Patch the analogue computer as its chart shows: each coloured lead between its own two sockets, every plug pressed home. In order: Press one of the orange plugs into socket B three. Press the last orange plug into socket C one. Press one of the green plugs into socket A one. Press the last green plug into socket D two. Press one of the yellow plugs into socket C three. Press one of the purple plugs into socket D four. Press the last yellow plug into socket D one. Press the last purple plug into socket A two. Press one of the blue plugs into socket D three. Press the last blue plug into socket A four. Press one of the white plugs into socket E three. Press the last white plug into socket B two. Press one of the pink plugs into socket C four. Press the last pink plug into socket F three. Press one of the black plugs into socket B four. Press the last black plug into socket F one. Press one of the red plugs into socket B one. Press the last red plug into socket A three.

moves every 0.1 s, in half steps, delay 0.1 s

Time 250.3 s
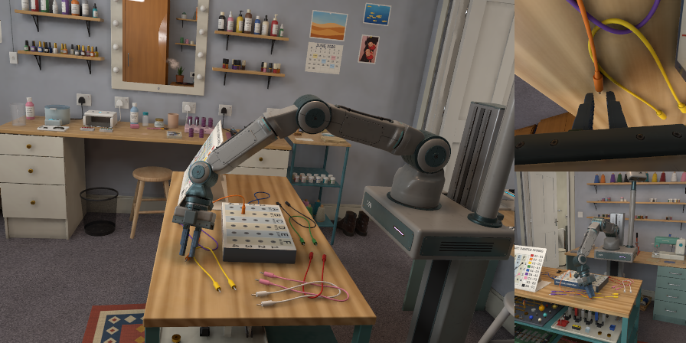C517 R465651504490590457597500477017e540547534

R501516525
R505508527
R503508524
R500508516500500500483
R498508508
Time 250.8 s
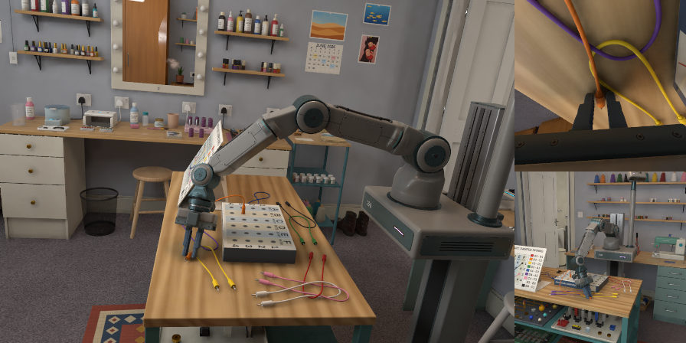C517 R466652510490590457597500477012e540547538

hold
hold
hold
hold
R500476504504500500500
R507444512506502499500
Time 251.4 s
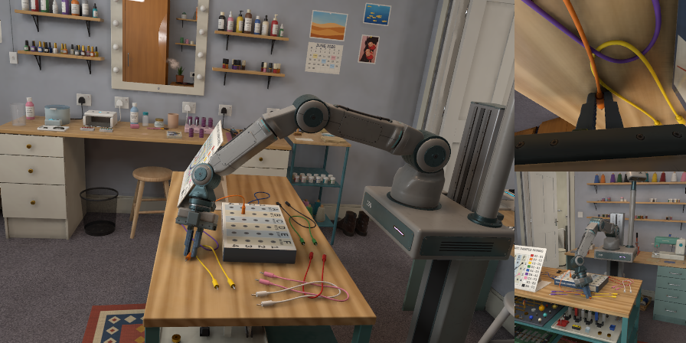C517 R466651511490590458597500477011e540544538

R523414524514504496500
R541410538524504493500
R560418555535506489500
R578434573543510486500
R586448584549510485500
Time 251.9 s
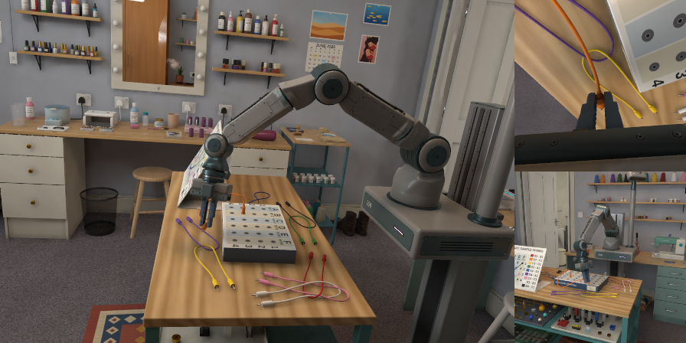C517 R480628523494598482596500472011e552519529

R594460589553510483500
R597466589553512480500
R598466591552512479500
R599466593554512478500
R596470592554512478500
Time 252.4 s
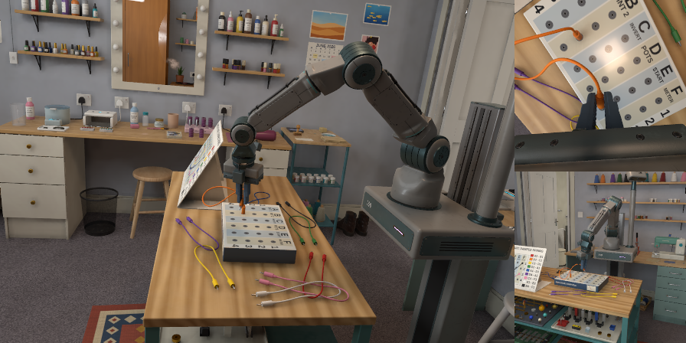C517 R503618545509597523593500463011e563510516

R591488583550510478500
R579512572543510479500
R548536546531506486500
R518550519517502493500
R503538505507502496500
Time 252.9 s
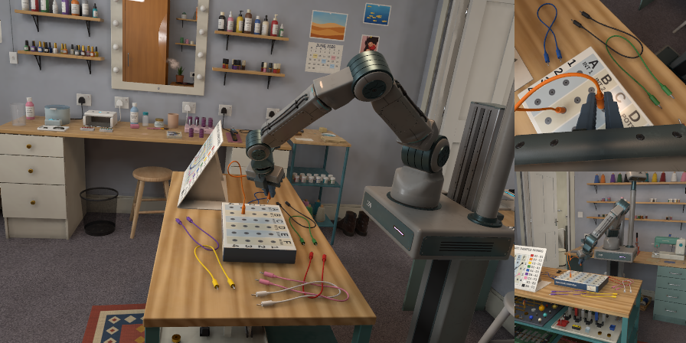C517 R523621562526579555590501456011e566518500

hold
hold
R497504499
hold
hold
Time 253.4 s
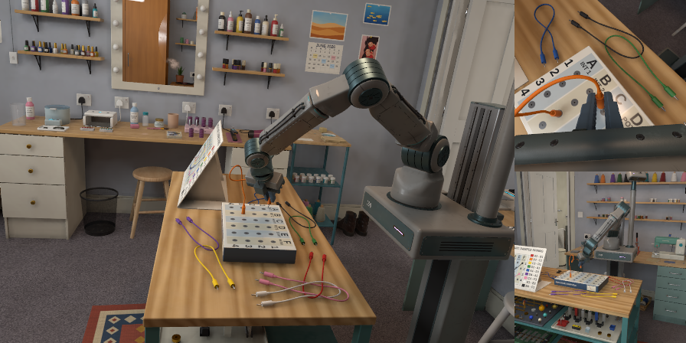C517 R523623563527579555590500456011e565520500

hold
hold
R499518498505498497507
R501532497510498494500
R501538497510500494500
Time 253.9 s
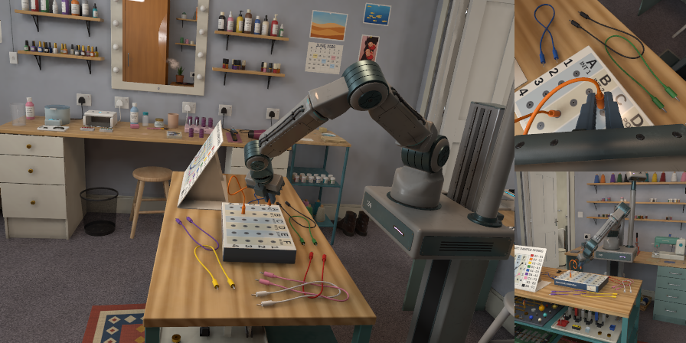C517 R523626562528576558590500456011e564524498

R499536498
R498528501
R498522501
R497516499
R497514499
